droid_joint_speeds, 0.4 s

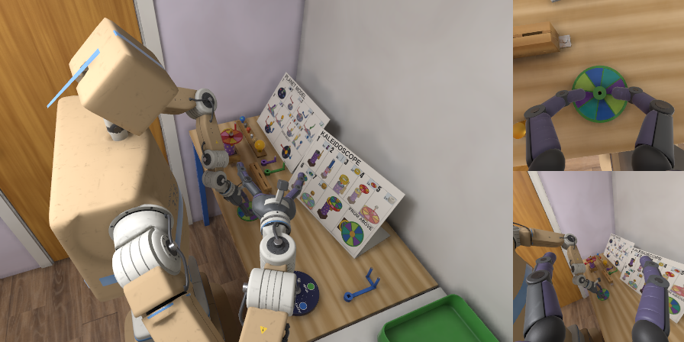R joints 27 62 -3 143 -39 11 -165, 325 -126 532, 33 94 -7, 92 -34 -21, 126, tips 0 -74 146, 0 74 147. L joints 65 24 -128 98 -17 -58 -134, 385 184 26, 56 -4 -83, -8 -100 0, 36, tips 0 27 130, 0 -26 130. Torso joints 616. Base. Camera 85 -648 1098, 26 67 -70, 94 -34 2

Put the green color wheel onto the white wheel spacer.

[0.00, 0.00, 0.00, 0.00, 0.00, 0.00, 0.00, 0.00, 0.000, 0.000, 0.000, 0.000, 0.000, 0.000, -0.01, 0.01, 0.01, 0.00, 0.01, 0.00, -0.01, 0.71, 0.000, 0.000, 0.000, 0.000, 0.000, 0.000, 0.000, 0.000, 0.000, 0.000]
